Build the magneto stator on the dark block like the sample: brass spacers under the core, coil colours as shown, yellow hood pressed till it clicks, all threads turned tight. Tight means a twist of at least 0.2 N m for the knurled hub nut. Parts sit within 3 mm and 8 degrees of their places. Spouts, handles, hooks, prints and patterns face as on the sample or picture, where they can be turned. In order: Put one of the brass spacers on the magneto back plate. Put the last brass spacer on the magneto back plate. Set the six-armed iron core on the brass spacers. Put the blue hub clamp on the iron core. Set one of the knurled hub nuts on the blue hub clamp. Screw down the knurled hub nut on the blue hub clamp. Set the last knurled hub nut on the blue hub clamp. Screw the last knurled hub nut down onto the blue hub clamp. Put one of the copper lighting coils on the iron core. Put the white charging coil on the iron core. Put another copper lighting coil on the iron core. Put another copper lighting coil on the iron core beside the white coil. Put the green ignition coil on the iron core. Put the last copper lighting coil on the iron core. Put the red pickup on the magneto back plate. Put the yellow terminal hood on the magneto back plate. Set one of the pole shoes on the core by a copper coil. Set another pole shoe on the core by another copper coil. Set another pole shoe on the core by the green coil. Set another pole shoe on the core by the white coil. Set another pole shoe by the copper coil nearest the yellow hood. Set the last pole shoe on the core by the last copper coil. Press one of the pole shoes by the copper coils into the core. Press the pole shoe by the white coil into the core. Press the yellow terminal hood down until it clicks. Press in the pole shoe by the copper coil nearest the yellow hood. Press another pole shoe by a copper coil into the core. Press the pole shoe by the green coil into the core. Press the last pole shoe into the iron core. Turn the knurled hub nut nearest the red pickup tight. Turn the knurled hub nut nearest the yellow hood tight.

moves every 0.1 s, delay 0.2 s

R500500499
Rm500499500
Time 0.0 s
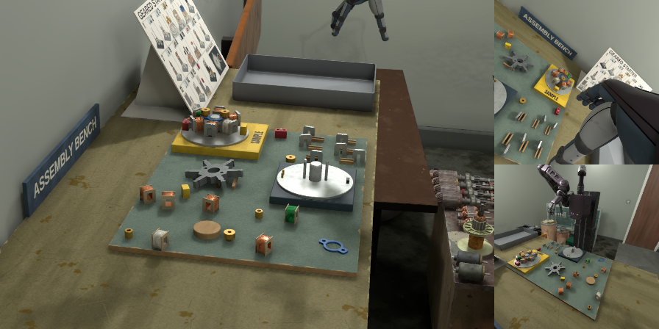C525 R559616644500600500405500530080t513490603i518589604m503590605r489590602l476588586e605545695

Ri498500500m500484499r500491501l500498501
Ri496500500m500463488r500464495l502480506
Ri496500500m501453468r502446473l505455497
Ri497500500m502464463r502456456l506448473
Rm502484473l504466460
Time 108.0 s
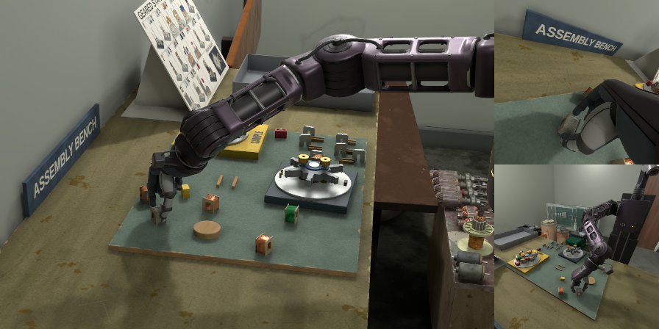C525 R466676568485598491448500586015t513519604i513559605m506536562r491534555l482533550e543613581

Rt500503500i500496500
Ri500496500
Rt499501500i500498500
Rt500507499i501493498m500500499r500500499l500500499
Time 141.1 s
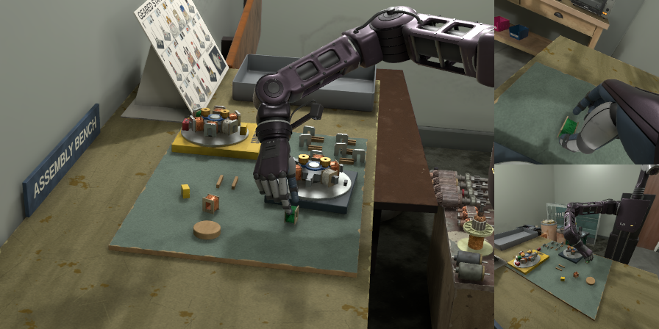C525 R525674571532594489470500405020t513517605i513562606m506536562r491534555l482532550e573609618

Rt500505500i500493500
Rt500502500i500495499
Rt500508498i501491497m500500499r500500499l501501499
Rt501514496i502486495m500500497r500500497l501500498
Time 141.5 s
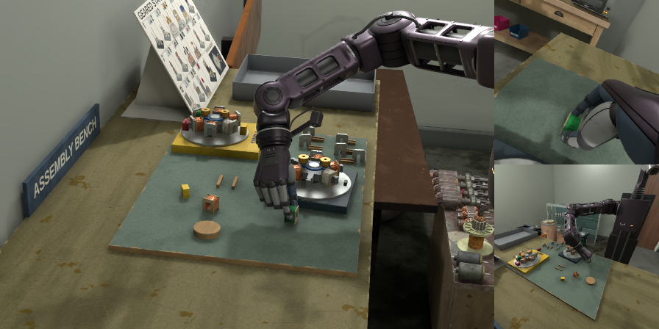C525 R525677570532594489470499405011t513521605i513555606m506536562r491534555l482532550e572611618

Rt501516495i502485495
Rt501517495i503484495m500500497l501500498
R501495499m500500497r500500498l501500498
R501485499r500500498
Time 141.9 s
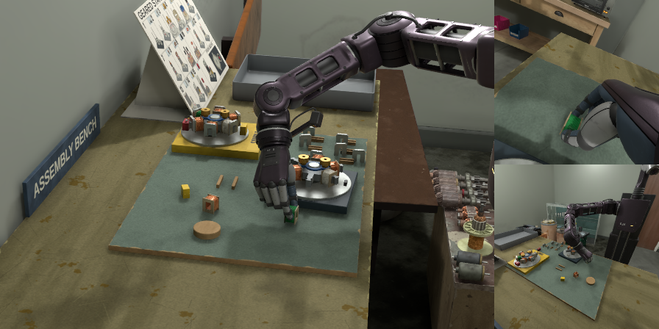C525 R525677570532594489470499405010t513522605i513554606m506537560r492534553l482533549e572611618

R500476505500502500500m500500497r500500498l500500498
R500471516500506500500e513483509
R501472530500510500500m500500497r500500498l500500498
R500476542501513500500
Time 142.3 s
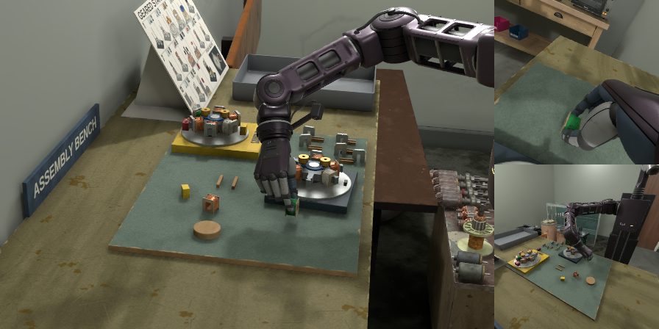C525 R525670572532594489468500405010t512523604i514554606m506537556r492534551l483533546e575606620

R500480549501516500500
R500481551500517500500t502516495m500501499r500501498l500501499
R500480551500516500500e520492508
R500481549500516499500e515492506
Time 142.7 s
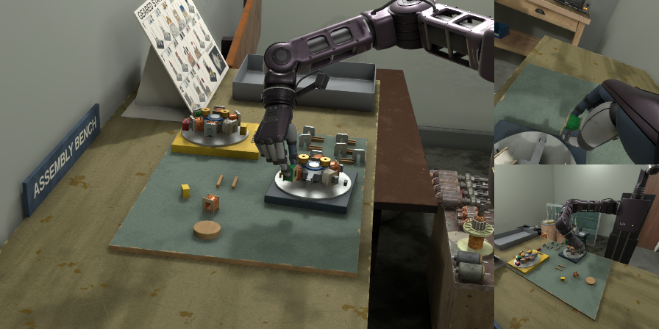C525 R524661590529594483450500413010t512523604i514554606m506537554r492534549l482533545e585603625

R500487543501514499500e511495504
R501498534501511500500e507502502
R501509522501507500500e501504501
R500517510500504500500t503515496r500501499l500501499
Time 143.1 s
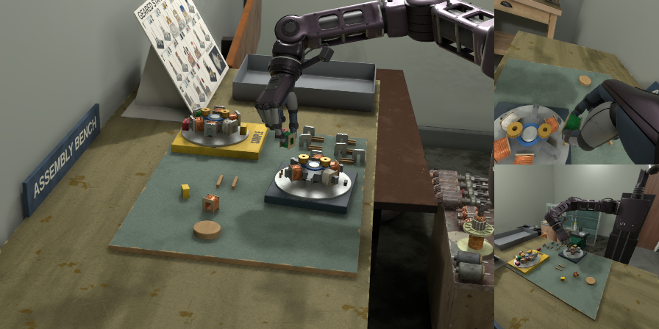C525 R523655607526594477434500425010t512523604i514554606m506538553r492535548l482534544e589601626

R500521503
R500522500
R500521499501500500500
R501519498
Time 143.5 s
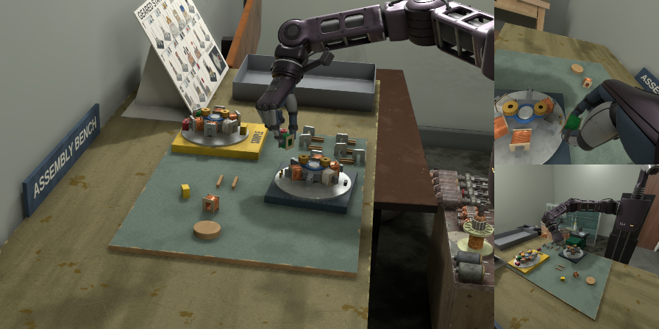C525 R523662613524594475429500429010t513523604i514554606m506538553r492536547l482535543e589604626

R501514498
R501506498
R502501497
hold
